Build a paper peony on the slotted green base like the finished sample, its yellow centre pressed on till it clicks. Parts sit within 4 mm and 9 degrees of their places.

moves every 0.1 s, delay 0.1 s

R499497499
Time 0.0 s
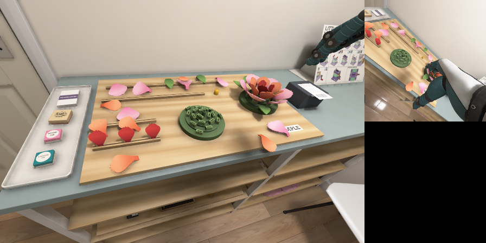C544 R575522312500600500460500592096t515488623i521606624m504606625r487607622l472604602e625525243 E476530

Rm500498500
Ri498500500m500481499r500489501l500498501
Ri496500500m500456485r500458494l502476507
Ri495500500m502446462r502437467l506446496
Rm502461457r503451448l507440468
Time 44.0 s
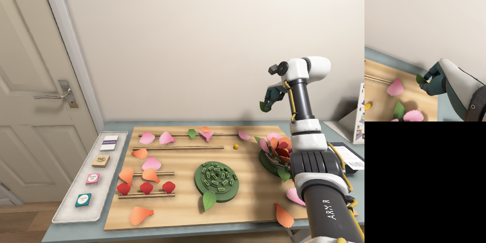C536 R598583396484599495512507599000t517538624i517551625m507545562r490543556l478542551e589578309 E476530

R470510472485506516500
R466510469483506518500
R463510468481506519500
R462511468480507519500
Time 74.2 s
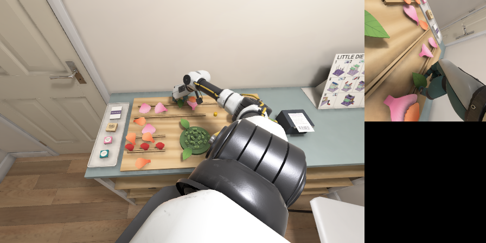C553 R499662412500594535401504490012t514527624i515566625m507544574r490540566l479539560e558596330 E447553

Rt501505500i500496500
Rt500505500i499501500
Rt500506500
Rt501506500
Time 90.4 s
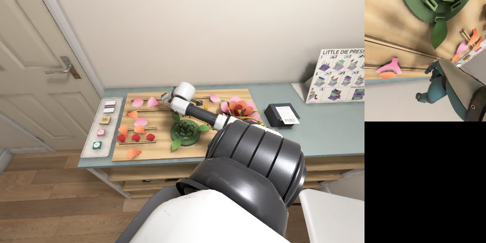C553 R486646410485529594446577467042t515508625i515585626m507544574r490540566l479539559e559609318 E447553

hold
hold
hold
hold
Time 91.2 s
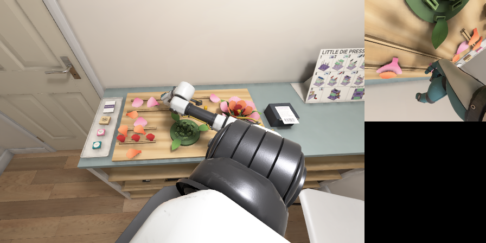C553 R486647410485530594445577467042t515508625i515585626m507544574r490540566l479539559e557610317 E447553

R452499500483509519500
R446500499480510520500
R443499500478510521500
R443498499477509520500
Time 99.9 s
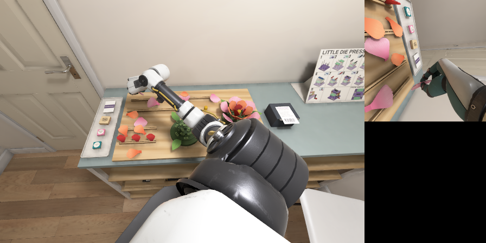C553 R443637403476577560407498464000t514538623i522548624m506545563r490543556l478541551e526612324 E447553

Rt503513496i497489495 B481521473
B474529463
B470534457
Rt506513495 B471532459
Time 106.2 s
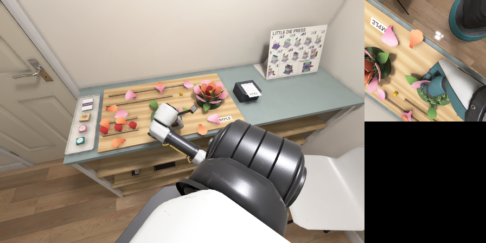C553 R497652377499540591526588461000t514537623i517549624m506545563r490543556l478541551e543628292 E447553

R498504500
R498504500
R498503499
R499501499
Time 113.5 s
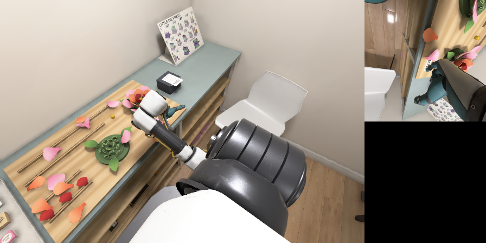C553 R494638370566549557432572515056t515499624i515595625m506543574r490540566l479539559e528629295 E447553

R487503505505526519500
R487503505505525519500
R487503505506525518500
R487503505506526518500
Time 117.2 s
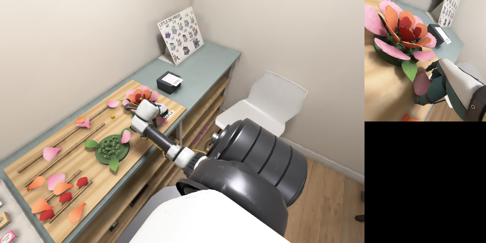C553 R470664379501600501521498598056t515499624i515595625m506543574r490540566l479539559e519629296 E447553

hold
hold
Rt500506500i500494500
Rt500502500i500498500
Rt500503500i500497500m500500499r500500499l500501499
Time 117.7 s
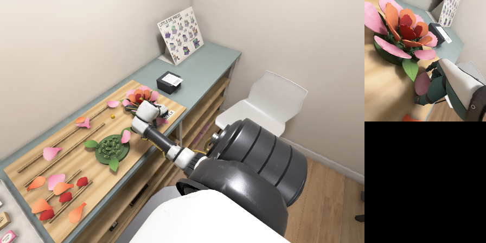C553 R470665380501600501521498598051t515502624i515592625m506543574r490540566l479539559e519629296 E447553

Rt500504500i500495500m500501500r500500501l500500501
Ri500496500m500500501
Rt500504500i500496500m500500501
Rt500501500i500498500r500500499l501500500
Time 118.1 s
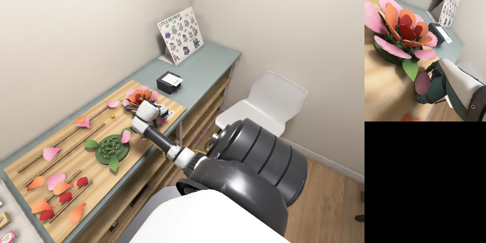C553 R470665379501600501521498598046t515505624i515588625m506543574r490540567l478539560e519629296 E447553

Rt500502500i500497500m500500498r500500498l501501498
Rt500503500i500497500m500500497r500500497
Rl500500498
Ri500497500m500500498r500501498
Rt500503500l500500499
Ri500497500
hold
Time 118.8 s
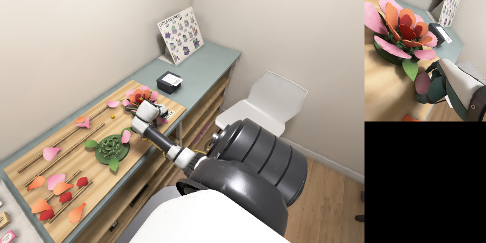C553 R470665380501600501521498598045t515506624i515587625m506543571r490541563l479539557e519629296 E447553

hold
hold
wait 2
R500497499
R500490499t500503500i501497500
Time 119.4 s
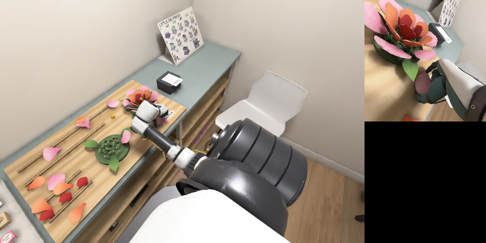C553 R470665379501600501521498598044t515506624i515586625m506543571r490541563l479540557e519629296 E447553

R499481498
R496469497
R493461494
R488456490
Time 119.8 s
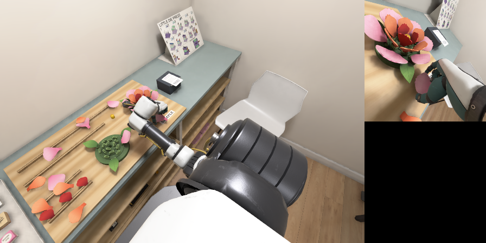C553 R469654379501600502521498598043t515507624i516586625m506543571r490541563l479540557e516628297 E447553

R485456486t500504500i499497500
R484460485
R487468488i500496500
R492480493
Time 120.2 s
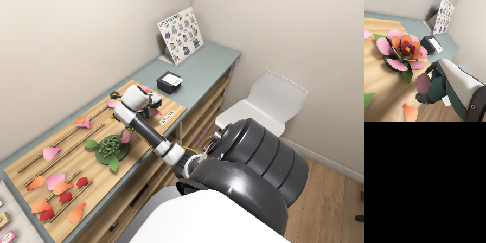C553 R463638374501600502521498598042t515507624i515585625m506543571r490541563l479540557e507627297 E447553

hold
hold
hold
hold
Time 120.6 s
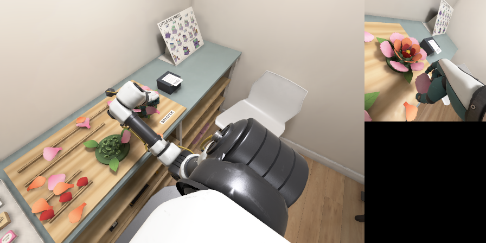C553 R463637373501600501521498598042t515508624i515585625m506543571r490541563l479540557e505626297 E447553

R490498489497492503500
R480497480493482507500
R473496473491475510500
R470496470490472511500
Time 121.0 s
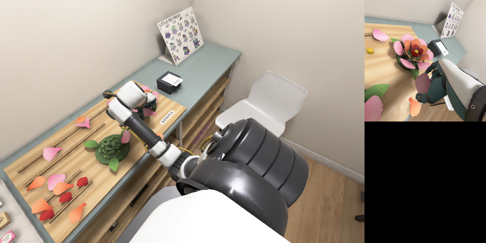C553 R456636367494600493500507600041t515508624i515584625m506543571r490541563l479540557e506627295 E447553

R469496467490471512500
R468496466490470512500
R468496465491470513500
R468495464491470513500t501504500
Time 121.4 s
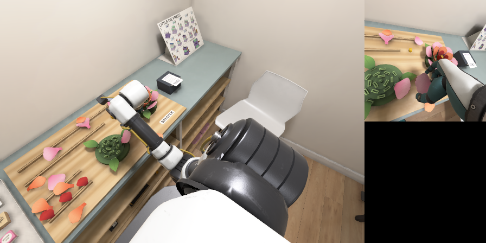C553 R442635353485596475458516589041t515508624i515584625m506543571r490541563l479540557e507628294 E447553

R469495463491470513500
R470496463491470513500
R471497463491471514500
R472498463490471515500
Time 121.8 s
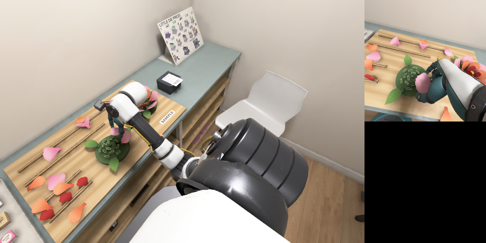C553 R430634337482588457423515562040t516509624i515584625m506543571r490541563l479540557e507627295 E447553

R473501462490471515500
R475505462490472515500
R478514465490475515500
R481523470490479514500
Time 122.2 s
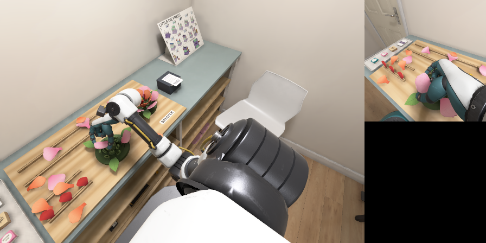C553 R420636322486578439403503526040t516509624i515584625m506543571r490541563l479540557e506627295 E447553

R489527482494488508500
R496526492t499502500i500497500
R500517498
R501506499500500500500
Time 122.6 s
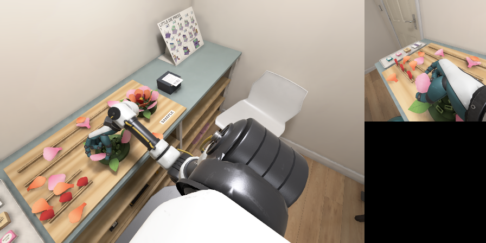C553 R418646317488573433401497515040t515509624i515584625m506543571r490541563l479540557e505627294 E447553

hold
Ri500498500
Rt500501500
R500500498499500500500m500500501
R499501498498500500500i500499500r500500501
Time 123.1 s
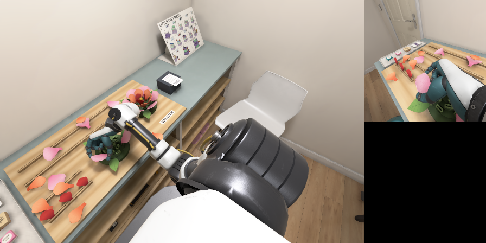C553 R418646317488573433401497515040t515509624i515584625m506543571r490541563l479540557e506627294 E447553

R499503498498500500500l500500501
R499502499
R500503499i500498500
R500503499t500502500i500497500
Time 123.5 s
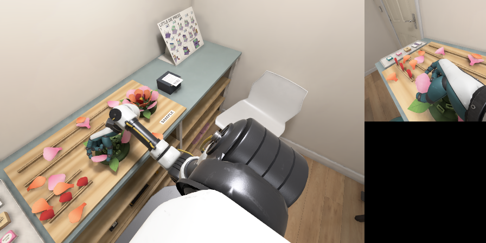C553 R417648317488572432401497515040t515509624i515584625m506543572r490541564l479540558e506627294 E447553

R500503499
R500502499
R500502499i500498500
R500503499
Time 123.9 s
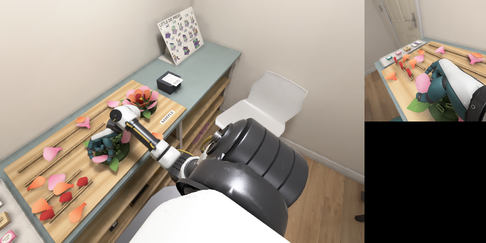C553 R417649317488572432401497515040t515509624i515583625m506543572r490541564l479540558e506627294 E447553

R500504499i500499500
R500504499m500500501
R500502499
R500500499r500500501
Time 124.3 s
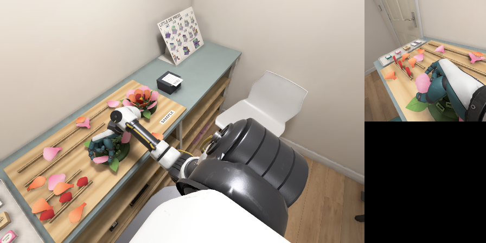C553 R417651317488572431401497515040t515509624i515584625m506543572r490541564l479540558e506627294 E447553

Rt500501500
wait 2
Ri500499500
Rt499500500i500500501
Rt500498500i500502500
Rt500495500i500504500
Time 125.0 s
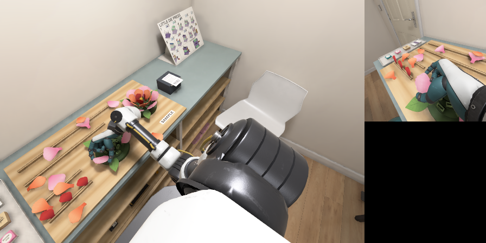C553 R417651317488572432401497515040t515509624i515584626m506543572r490541565l479540558e506627294 E447553

Rt500489500i500511499
Ri500510500m500500501r500500501l500500501
hold
Rm500500501
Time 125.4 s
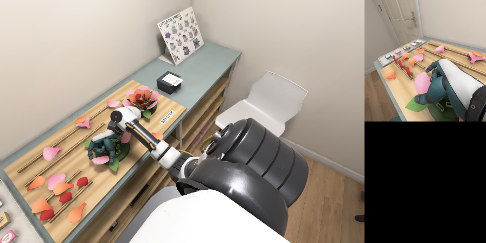C553 R417651317488572432401497515057t515498624i515596625m506543573r490541565l478539559e506627294 E447553

Rm500500501
Rr500499501
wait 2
R499492505
R498483512t500507500i500494500l500500501
R498471513t500503500i500498500
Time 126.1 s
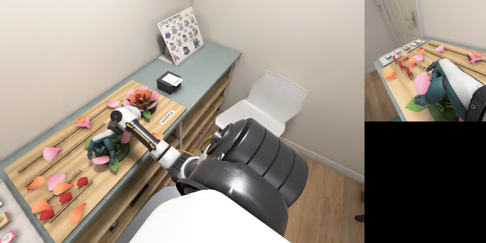C553 R417650319488572432401497515057t515498624i515596625m506543574r490540566l478540559e505626297 E447553

R499464509t500504500i500497500m500500499r500501498l501500499
R499465504500499500500t500505500i500495500m500500501r499500500l501500500
R499471500i500495500
R500482498t500505500i500495500r500500501
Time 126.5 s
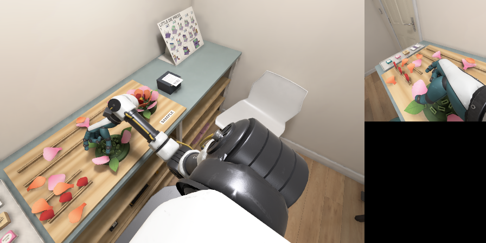C553 R417637322488572432401497514047t515505624i515589625m506543574r490540566l479539559e503624301 E447553

Rt500502500i500499500m500500499
Rt500503500i500497500m500500498r500500498l500500499
Rt500502500m500500499r500500499l500499500
Rt500503500i500497500m500500499r500500498l500500499
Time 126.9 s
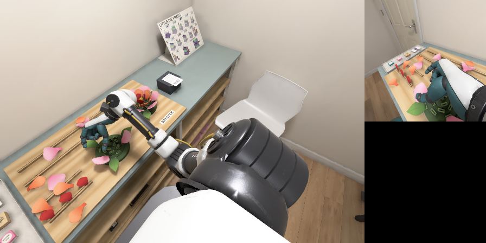C553 R417634322488572431401497514041t515509624i515585625m506543573r490540565l479539559e503624302 E447553

Rt500503500i500497500m500500501r500500501l501500500 B501501503
Rt500499500i501500500l500500501 B503506513
Rt500499500i500501500l500500501 B507513527
B511519541
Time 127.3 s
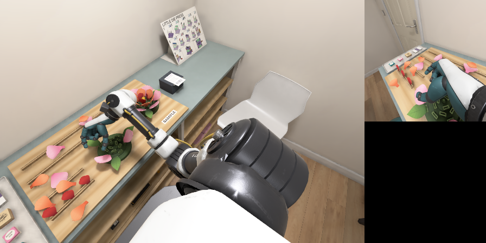C553 R416634322488572431401497514039t515510624i515584625m506543574r490540566l479539560e501624301 E447553

B513525552
B515529561
B517532568
B518534573
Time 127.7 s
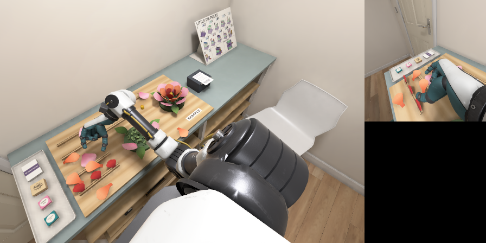C553 R416634322488572431401497514039t515510624i515584625m506543574r490540566l479539560e503624301 E447553

B517535573
B516533570
B515531565
B514526556
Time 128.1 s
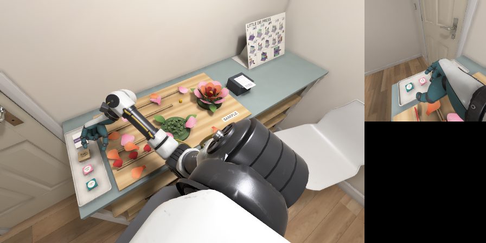C553 R417634322488572431401497514039t515510624i515584625m506543574r490540566l479539560e504624301 E447553

B512521546
B508516534
B505510520
hold
